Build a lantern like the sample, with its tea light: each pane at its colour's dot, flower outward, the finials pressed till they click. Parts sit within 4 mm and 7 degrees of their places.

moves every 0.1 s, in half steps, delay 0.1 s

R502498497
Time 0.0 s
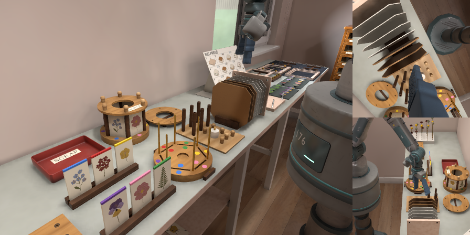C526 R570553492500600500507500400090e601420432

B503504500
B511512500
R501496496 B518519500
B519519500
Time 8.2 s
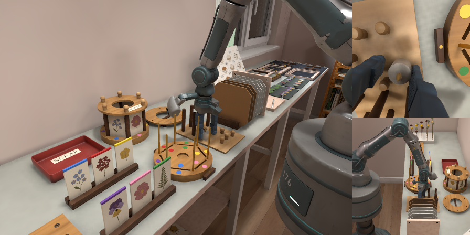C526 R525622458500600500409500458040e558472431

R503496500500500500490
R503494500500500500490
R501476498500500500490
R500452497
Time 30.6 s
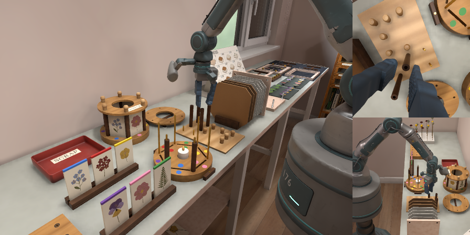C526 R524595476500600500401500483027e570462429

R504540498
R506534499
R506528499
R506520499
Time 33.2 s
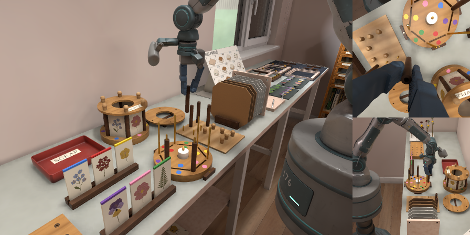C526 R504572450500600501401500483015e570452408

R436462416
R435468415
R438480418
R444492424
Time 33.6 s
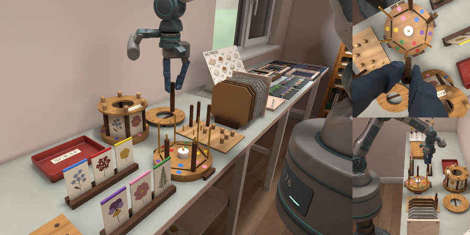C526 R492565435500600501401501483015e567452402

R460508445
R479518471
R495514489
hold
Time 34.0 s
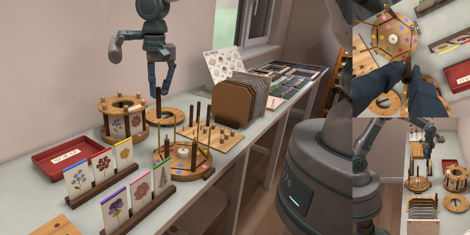C526 R482566423500600501401500483015e562454398

R503496500
hold
R501500498
R502510497
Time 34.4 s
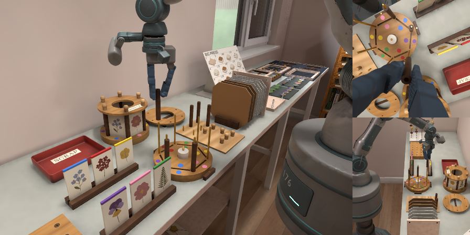C526 R482567423500600500401500483015e562454398

R504522498
R503542500500500503500
R503562500
R504584498
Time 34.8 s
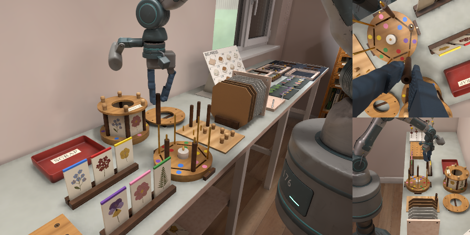C526 R482572422500600500401500483015e559456399

R502596497
R502592497
R504576498
R504550498
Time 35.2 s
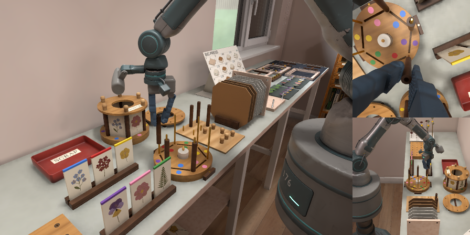C526 R482592422499600500401499483015e551463401

R503530500
R501512498
hold
hold
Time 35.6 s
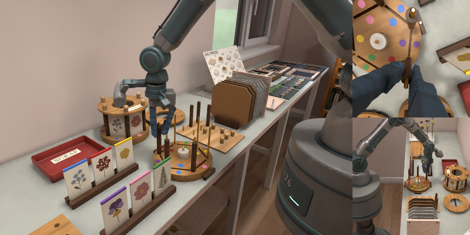C526 R482601423499600500401499483015e547467403

hold
R503498500500500500512
hold
hold
R502496497
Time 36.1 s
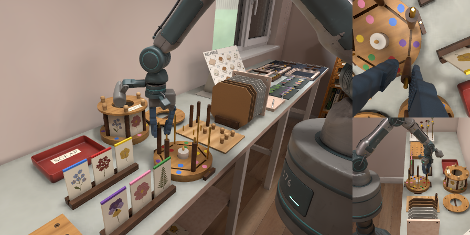C526 R483601423499600500401499483027e547467403

R500484497
R497464498
R498444499
R501428498
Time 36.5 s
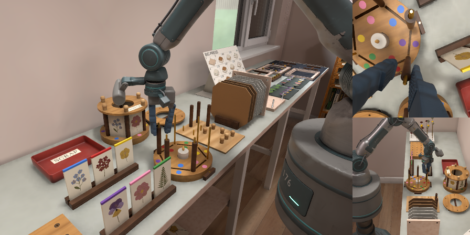C526 R482596422499600500401499483027e550464402

R508426510
R518438530
R529458552
R540474572
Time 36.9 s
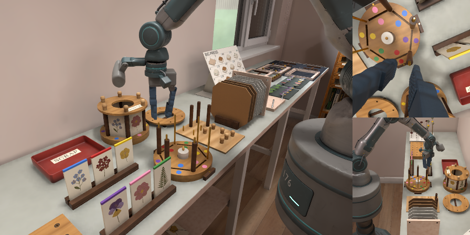C526 R483583425499600500401499483027e555459401

R548486585
R549494590
R547500589501500498500
R547506587
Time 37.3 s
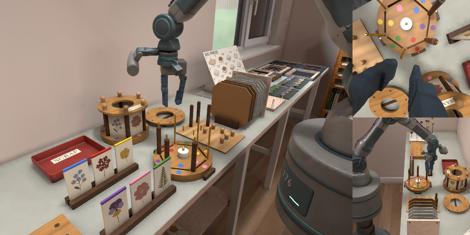C526 R494580446499600500401499483027e562458411

R547510587
R548512588
R548518588
R548524585
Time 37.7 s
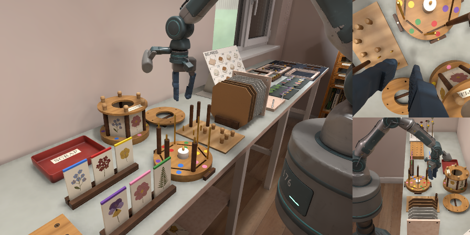C526 R503583465499600500401499483027e565461421

R544530580
R540536572
R530536555
R518532530
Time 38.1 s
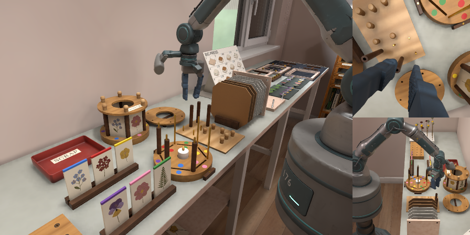C526 R511589481499600500401499483027e565465429

R508522510
R504508501
hold
hold
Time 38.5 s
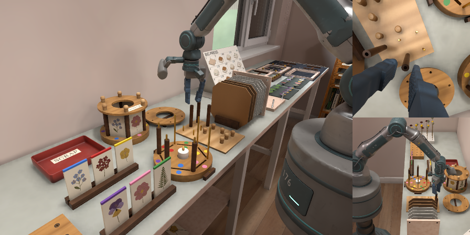C526 R513595485500600500401500483027e565468433

hold
R501514498
R501530498498500499500
R503538500
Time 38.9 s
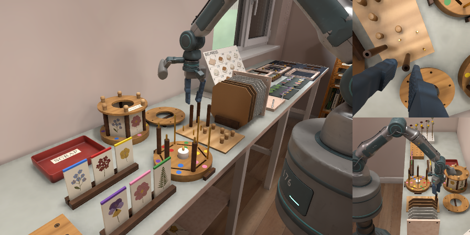C526 R513597485500600500401500483027e564470434

R504534501
R507528497
R507518497
R504508498
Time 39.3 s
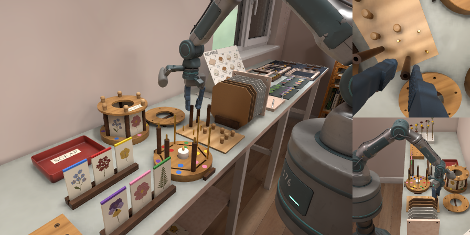C526 R514605485500600499401500483027e562473437

hold
R501498498
R501498498502500501473
hold
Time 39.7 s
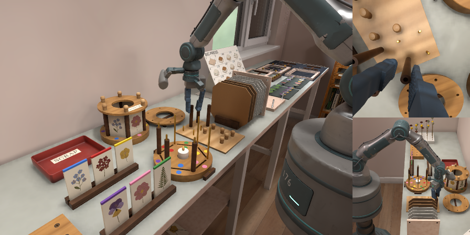C526 R514606485500600500401500483027e562473437

hold
hold
hold
hold
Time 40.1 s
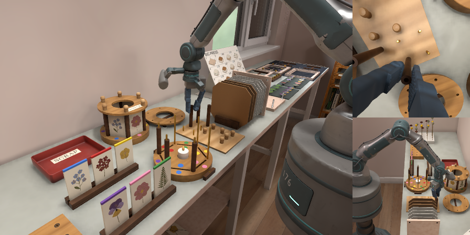C526 R514606485500600500401500483015e562473437

R501484498
R501464498
R502444497
R503432492
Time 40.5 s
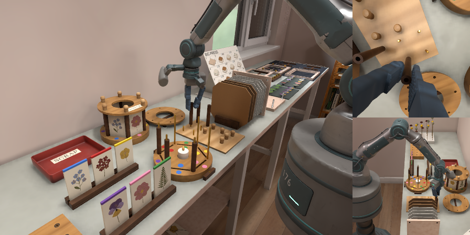C526 R514599485500600500401500483015e564470435

R506426475
R508426450
R512432428
R513438416
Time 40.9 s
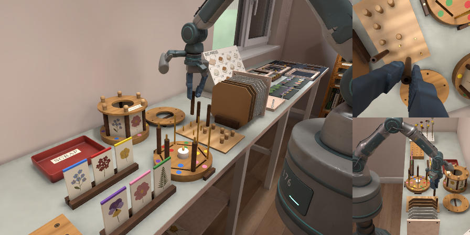C526 R515586478499600501401500483015e568462428

R515446413
R514450410
R515454408
R515456405
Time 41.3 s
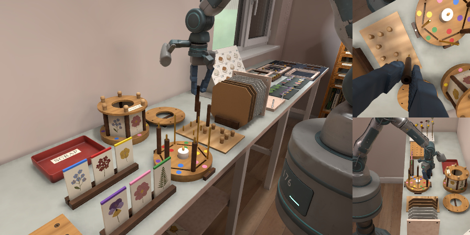C526 R518574457500600501401500483015e577449411

R515460405
R514464403
R514468403
R516470401
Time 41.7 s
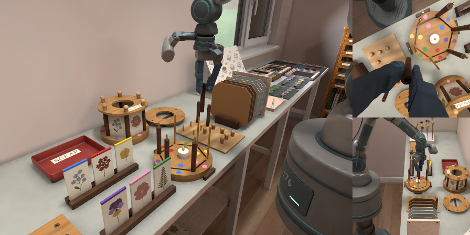C526 R521566437500600501401500483015e586443398

R516480404
R515492408
R512504428
R507514456
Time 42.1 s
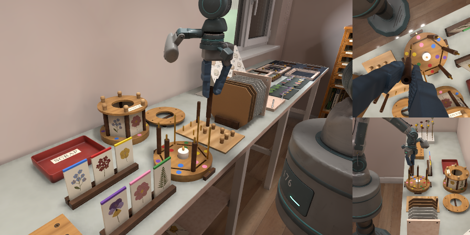C526 R524564419500600501401500483015e592440391

R504516481
R502508494
hold
hold
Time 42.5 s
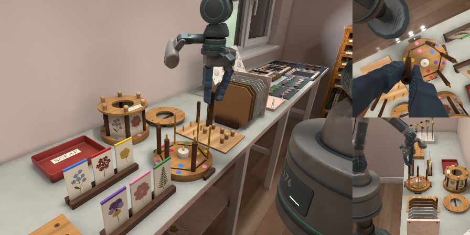C526 R524567415500600500401500483015e592440390

R504508498
R504518498
R504528498
R503536500
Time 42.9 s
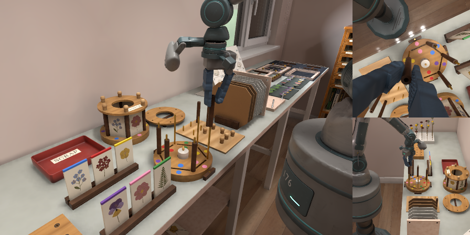C526 R524570415500600500401500483015e589441391

R503556500
R503576500
R504586498
R502584497
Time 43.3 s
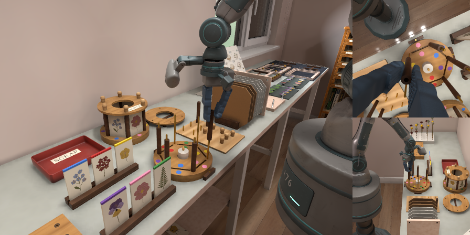C526 R524586415500600500401500483015e578445395

R502570497500500503500
R504554498
R503536500
R503522500
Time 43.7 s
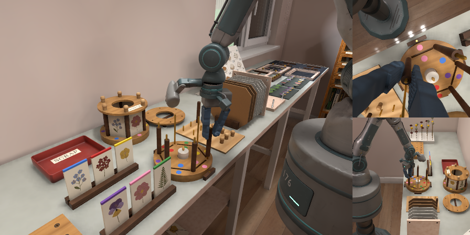C526 R524599415499600500401499483014e568451399

R501510498
hold
hold
R501498498500500500513
hold
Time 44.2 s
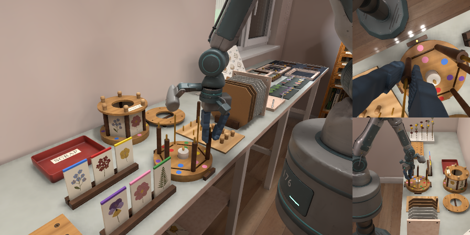C526 R524601415499600500401499484014e566452400

hold
hold
R504494498
R501474498
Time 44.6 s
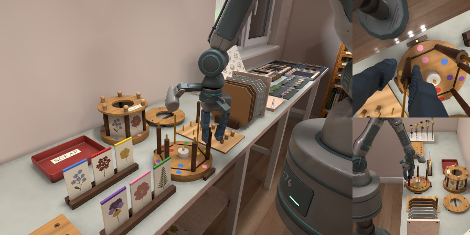C526 R524601415499600500401499484027e566452400

R497452498
R497432498
R500424503
R504434525
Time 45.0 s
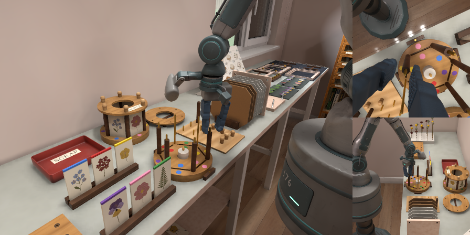C526 R524590415499600500401499484027e573448397

R509450550
R510468576
R512482594
R516492602
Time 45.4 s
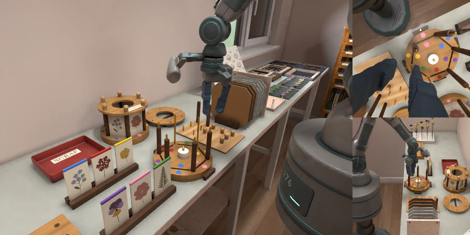C526 R525580431499600499401499484027e582445400

R516498602
R516504602
R515510601
R515514601
